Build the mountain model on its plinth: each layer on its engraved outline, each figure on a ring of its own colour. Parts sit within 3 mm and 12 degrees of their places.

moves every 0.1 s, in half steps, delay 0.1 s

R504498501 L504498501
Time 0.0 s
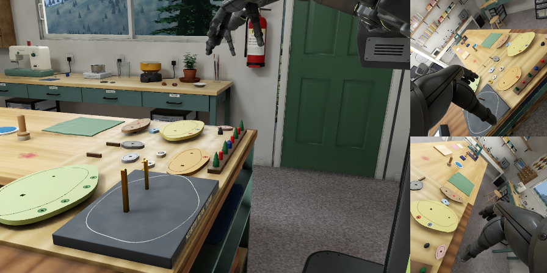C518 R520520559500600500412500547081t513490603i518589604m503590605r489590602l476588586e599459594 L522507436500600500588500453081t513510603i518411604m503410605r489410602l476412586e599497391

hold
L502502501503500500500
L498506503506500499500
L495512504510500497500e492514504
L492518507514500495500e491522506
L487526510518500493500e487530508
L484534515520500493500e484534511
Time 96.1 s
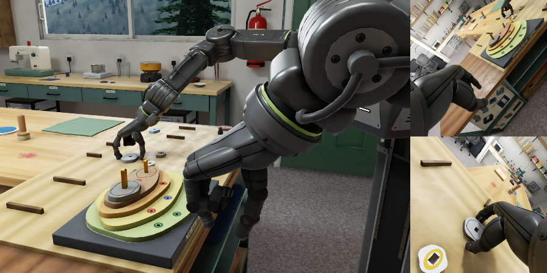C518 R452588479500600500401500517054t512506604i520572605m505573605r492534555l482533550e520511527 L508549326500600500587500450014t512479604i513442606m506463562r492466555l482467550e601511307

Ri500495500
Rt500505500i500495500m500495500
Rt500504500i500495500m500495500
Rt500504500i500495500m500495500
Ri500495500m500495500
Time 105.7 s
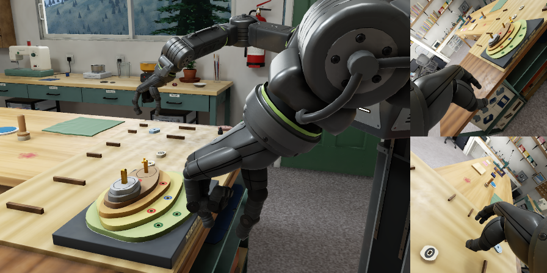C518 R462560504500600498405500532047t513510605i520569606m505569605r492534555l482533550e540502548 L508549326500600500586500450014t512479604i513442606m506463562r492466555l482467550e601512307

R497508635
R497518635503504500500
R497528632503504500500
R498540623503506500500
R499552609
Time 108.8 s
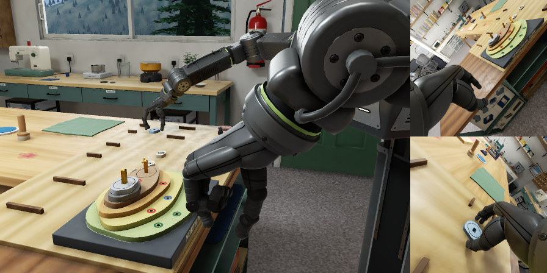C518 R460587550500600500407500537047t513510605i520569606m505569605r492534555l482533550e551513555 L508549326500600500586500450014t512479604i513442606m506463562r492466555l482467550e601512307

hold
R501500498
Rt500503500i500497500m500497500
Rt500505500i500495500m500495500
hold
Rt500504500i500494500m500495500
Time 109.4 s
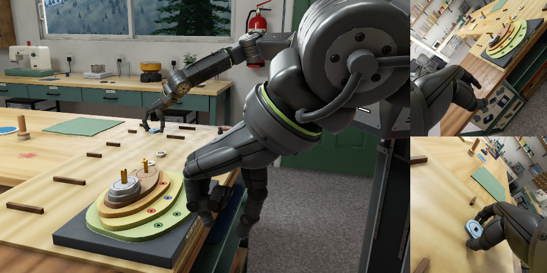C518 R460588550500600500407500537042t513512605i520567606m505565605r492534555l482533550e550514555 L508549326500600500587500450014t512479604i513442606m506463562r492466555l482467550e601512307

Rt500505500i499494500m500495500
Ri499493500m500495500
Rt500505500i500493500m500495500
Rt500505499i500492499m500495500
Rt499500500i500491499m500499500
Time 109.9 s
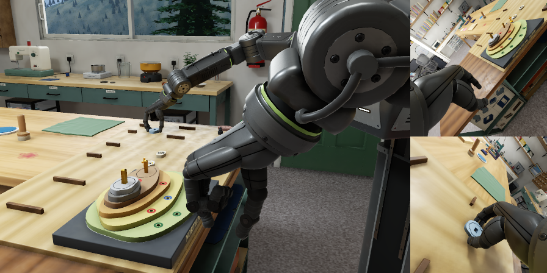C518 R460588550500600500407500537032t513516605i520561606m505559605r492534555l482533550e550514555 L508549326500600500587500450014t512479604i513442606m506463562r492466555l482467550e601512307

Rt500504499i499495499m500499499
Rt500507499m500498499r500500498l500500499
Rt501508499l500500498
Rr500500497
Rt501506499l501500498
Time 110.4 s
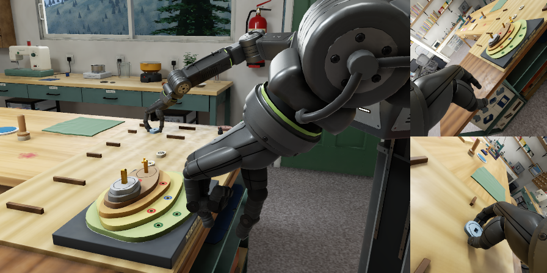C518 R460588550500600500407500537030t512516605i520560606m505558605r492534554l482533549e550514555 L508549326500600500587500450014t512479604i513442606m506463562r492466555l482467550e601512307

hold
hold
R503482500i499495499r500501499l500501499
R504458498
R503422490
R503396475
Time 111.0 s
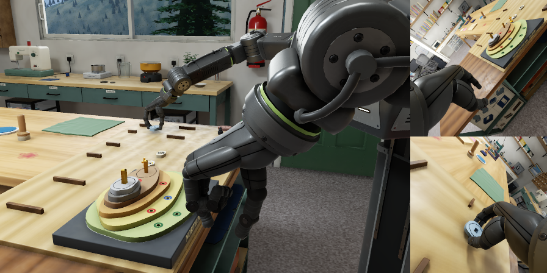C518 R460584550500600500407500537030t512516605i520559606m505558605r492535551l482534547e551513555 L508549326500600500586500450014t512479604i513442606m506463562r492466555l482467550e601512307

R504384451500498500500
R506388428
R506404405
R506422385498496499500
R507444370
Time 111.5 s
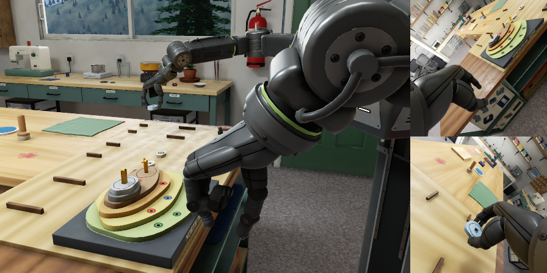C518 R461562536500600500407500536030t512516605i520559606m505558605r492535551l482534546e554511557 L508549326500600500587500450014t512479604i513442606m506463562r492466555l482467550e601512307

R507460363500494500500
R508476359t502506499i500496499
R508486359500496500500
R509494357498496499500e428472449
R508498359498496499500e425470440
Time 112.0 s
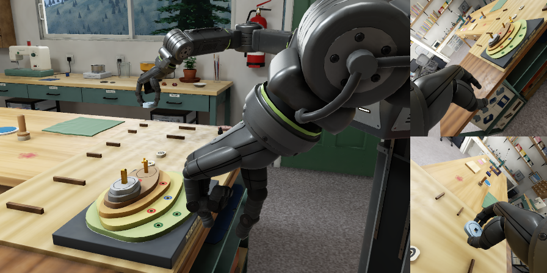C518 R462555507500600500406499533030t513516604i520559606m505558605r492535551l482534546e543507551 L508549326500600500587500450014t512479604i513442606m506463562r492466555l482467550e601512307

R509498357498494499500e424462428
R509498357e425450417
R508498359500496500500e428444406
R508498359499496502500e433440395
R509498360499496502500e439448387
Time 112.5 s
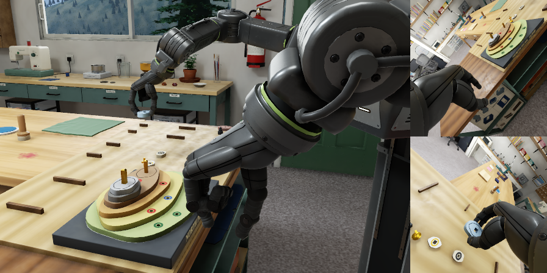C518 R463555476500600500405500530030t514516604i520559606m505558605r492535551l482534546e527498535 L508549326500600500587500450014t512479604i513442606m506463562r492466555l482467550e601511307

R509498360499494502500e447452381
R507498360e454458374
R507500360498496499500e459472370
R508500359498496499500e471470364
R509500360497496500500e479482364
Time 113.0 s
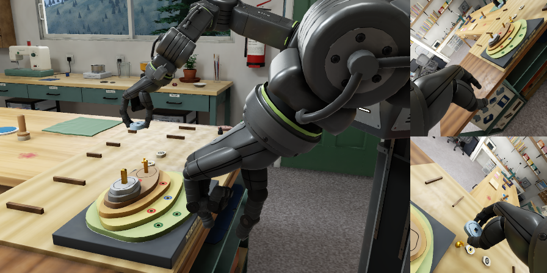C518 R464555445500600500404500527030t514516604i520559606m505558605r492535551l482534546e516487509 L508549326500600500587500450014t512479604i513442606m506463562r492466555l482467550e601511307

R509498360499496502500e485496369
R508500362499494502500e490512373
R509502364e496522375
R507502370e503528382
R508504386499496502500e507532393
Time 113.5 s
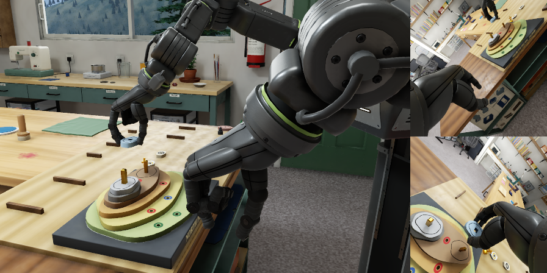C518 R466556415500600500403500524030t514516604i520559606m505558605r492535551l482534546e512487480 L508549326500600500587500450014t512479604i513442606m506463562r492466555l482467550e601511307

R507506403e511532411
R505508429
R503508452497498500500
R501506476
hold
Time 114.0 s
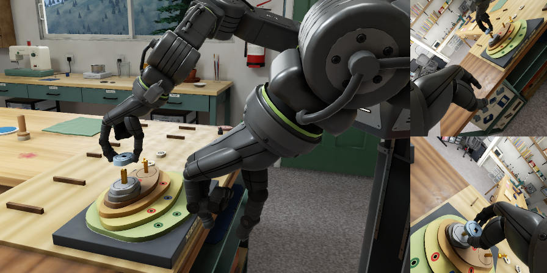C518 R467557396500600500403500523030t514516604i520559606m505558605r492535551l482534546e514492462 L508549326500600500587500450014t512479604i513442606m506463562r492466555l482467550e601511307

hold
hold
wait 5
R502498504
R502498507t500506499
hold
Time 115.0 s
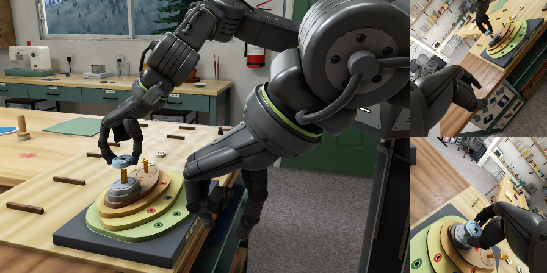C518 R466558396500600499403500523030t514516604i520559606m505558605r492535551l482534546e514493461 L508549326500600500587500450014t512479604i513442606m506463562r492466555l482467550e601511307

R502500504
hold
hold
R500500503502496501500
R500504503504494501500
R500510503504494501500e495520496
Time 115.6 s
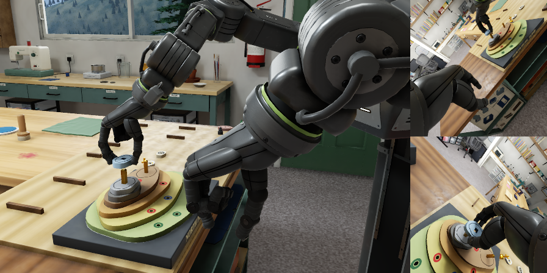C518 R466558396500600499402500522030t513516604i520559606m505558605r492535551l482534546e514493461 L508549326500600500586500450014t512479604i513442606m506463562r492466555l482467550e601511307

R500516503504496501500e494528498
R500522503e495526496
R500526503e497524498
R502530504e495528496
R502532504e495530496
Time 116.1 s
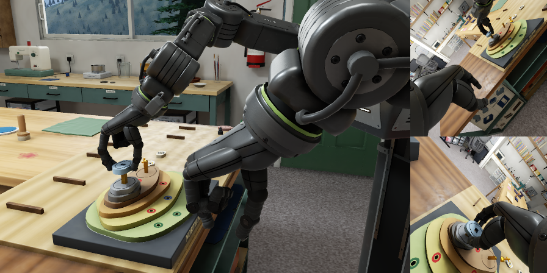C518 R466562396499600502402499519030t513516604i520559606m505558605r492535551l482534546e513497461 L508549326500600500587500450014t512479604i513442606m506463562r492466555l482467550e601511307

R502528504
R500524503
hold
R502506504
R502502504
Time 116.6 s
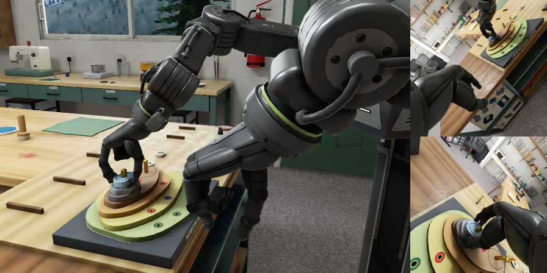C518 R466568396500600502402499519030t514516604i520559606m505558605r492535551l482534546e513502461 L508549326500600500587500450014t512479604i513442606m506463562r492466555l482467550e601511307

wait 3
R502498504t500503500i500498500
Rt499500500i500499500m500499500
R500496503t500499500i500501500m500501500
Rt500498500i500502500m500502500
Rt500498500i500503500m500503500
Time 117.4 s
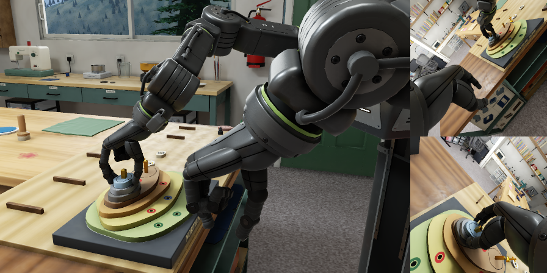C518 R466568396499600502402499519032t514515605i521560606m505558605r492535551l482534546e513502461 L508549326500600500586500450014t512479604i513442606m506463562r492466555l482467550e601511307

R503494502t500497500i500503500m500504500
R503482510i500503500e502482504
R503470522t499500500i500503500m500503500r500500501l500500501e503462512
R503464557t499502500i499501500r500500502e497450548
R505468591e491452583
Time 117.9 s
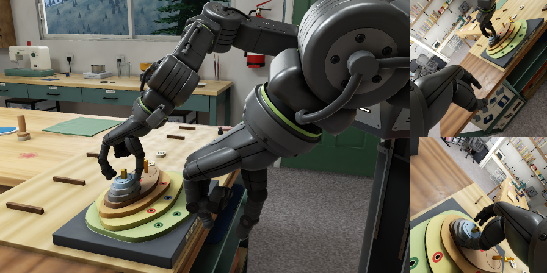C518 R466565397499600502402499519039t514512605i521564606m505562605r492535551l482534547e513499462 L508549326500600500586500450014t512479604i513442606m506463562r492466555l482467550e601511307

R505476618498498499500m500501500l500500501e489458609
R507484632r500500502l500500501e494466622
R506490636t500501500l500500501e500474624
R507494638l500500501e507482625
R506500639l500500501e515486624
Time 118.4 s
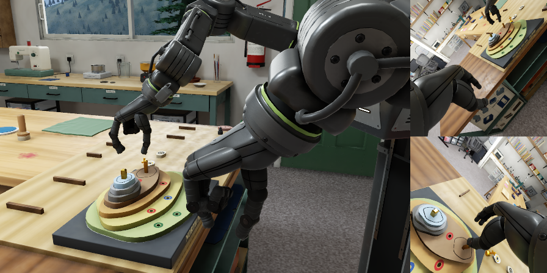C518 R467561421499600501402499518038t513514605i520564606m506564605r492534554l482534548e511489484 L508549326500600500586500450014t512479604i513442606m506463562r492466555l482467550e601511307

R506506639500498497500r500499501e523494624
R505514638l500499501e528504620
R504524635e531514615
R505542624e528538606
R504556608e525554591
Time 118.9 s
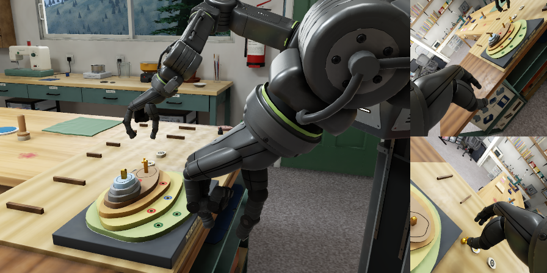C518 R467562450500600501401499517037t513514605i520564606m506564605r492534555l482533550e516488511 L508549326500600500586500450014t512479604i513442606m506463562r492466555l482467550e601511307

R505568581500500500500e517562568
R503568557e509564544
R503560532e502554524
R502546517
R502528507
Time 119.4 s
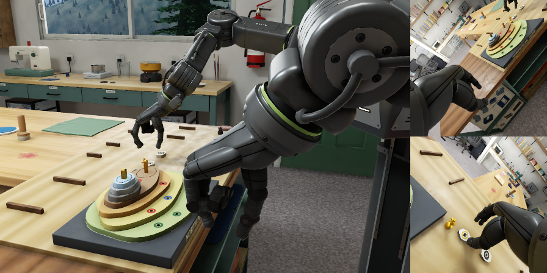C518 R468576466500600500401500517037t513514605i520564606m506564605r492534555l482533550e520500526 L508549326500600500587500450014t512479604i513442606m506463562r492466555l482467550e601511307

hold
hold
hold
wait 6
R501500498
hold
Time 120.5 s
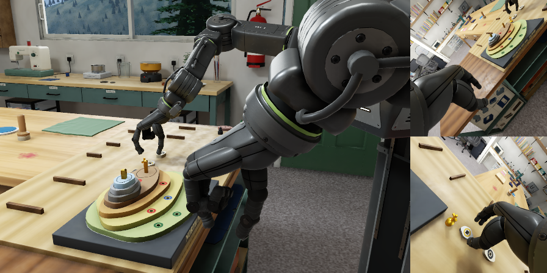C518 R468579467500600501401500517037t513514605i520564606m506564605r492534555l482533550e519503526 L508549326500600500586500450014t512479604i513442606m506463562r492466555l482467550e601511307

hold
hold
hold
R502514501
R500530500
R500538500
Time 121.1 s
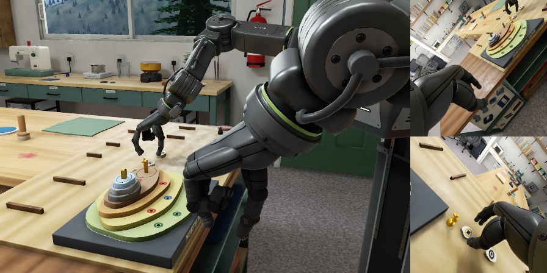C518 R468581466500600501401500517037t513514605i520564606m506564605r492534555l482533550e519503525 L508549326500600500586500450014t512479604i513442606m506463562r492466555l482467550e601511307

R502536501
R502530501e497528500
R502524501e499528502
R500514503
hold
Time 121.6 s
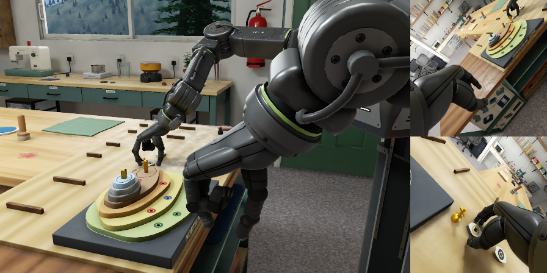C518 R468588466500600501401500517037t513514605i520564606m506564605r492534555l482533550e518508524 L508549326500600500586500450014t512479604i513442606m506463562r492466555l482467550e601511307

hold
Rt500503500i500496500m500497500
Rt500505500i500494500m500495500
hold
Rt499505500i500493499m500495500
Rt499505500i500492499m500495500
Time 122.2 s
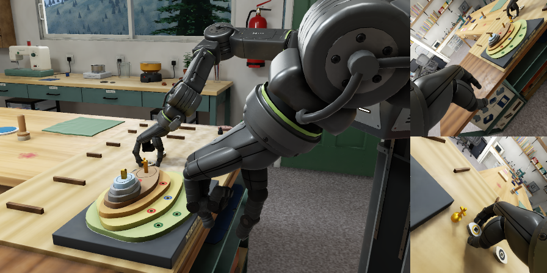C518 R467588466500600501401499517031t513518605i520561606m506560605r492534555l482533550e518509525 L508549326500600500587500450014t512479604i513442606m506463562r492466555l482467550e601512307

Rm500495500
Rt500506500i500495500m500495500
Rt500501499i500501500m500495500
Rt500505499i500499500m500499500
Rt500507498i499498499m500499499r500500498l501500499
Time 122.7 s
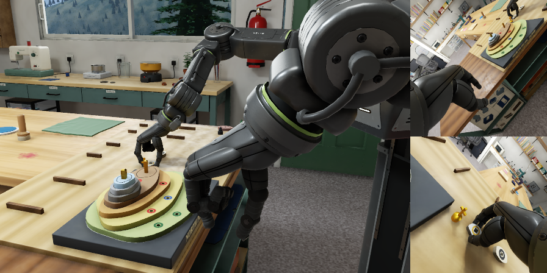C518 R468588466500600500401500517023t513519605i520554606m506555606r492534555l482533550e518509525 L509549326500600500587500450014t512479604i513442606m506463562r492466555l482467550e601512307

Rt500508499l501500498
Rm500498499r500500497
Rl500500498
hold
hold
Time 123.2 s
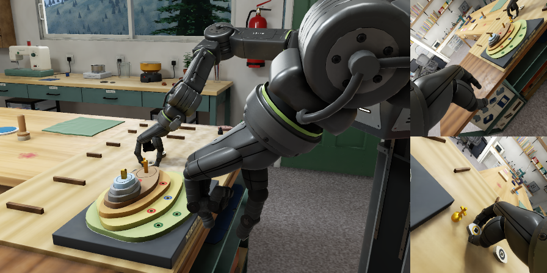C518 R468588466500600501401500517022t513520605i520554605m506555605r492533553l482533547e518509525 L509549326500600500586500450014t512479604i513442606m506463562r492466555l482467550e601512307

R502484501r499501499l500501499
R503464500
R502430494
R502404484
R502390467e500448487
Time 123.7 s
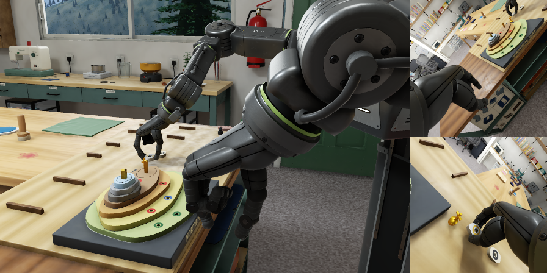C518 R468581466500600500401500517022t513521605i520555605m506555605r491534552l482534546e519507526 L508549326500600500586500450014t512479604i513442606m506463562r492466555l482467550e601512307

R501388448e491444468
R500400423498502499500e479436437
R500416406e474432414
R500438390500504500500e472432390
R501456378e477434373
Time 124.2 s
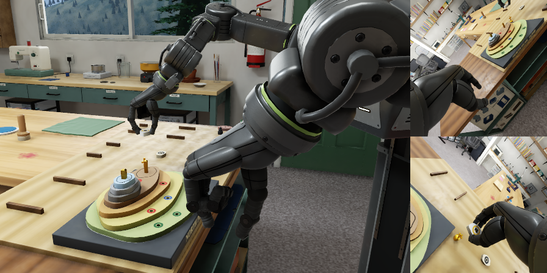C518 R467560451500600500402500518022t513521605i520555605m506555605r491534552l482534546e517495518 L508549326500600500587500450014t512479604i513442606m506463562r492466555l482467550e601511307

R500474373500504500500e481450361
R499484370e484474364
R499492370499504502500e484506374
R500498373
R499502377499502502500
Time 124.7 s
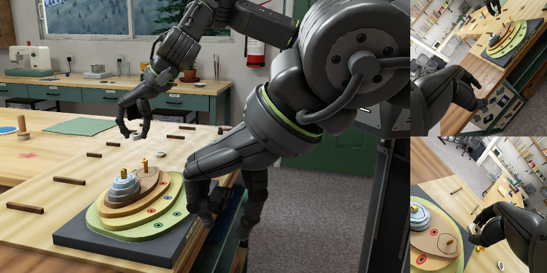C518 R467555423500600501402500521022t513521605i520555605m506555605r491534552l482534546e513486490 L508549326500600500587500450014t512479604i513442606m506463562r492466555l482467550e601511307

R500504383499502502500
R501506398499502502500
R500508416
R501510438497502500500
R501510458
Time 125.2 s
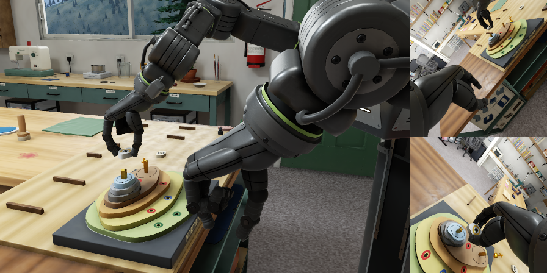C518 R466556400500600501403500522022t513521605i520555605m506555605r491534552l482534546e513492467 L508549326500600500587500450014t512479604i513442606m506463562r492466555l482467550e601511307

R501508478
hold
hold
hold
hold
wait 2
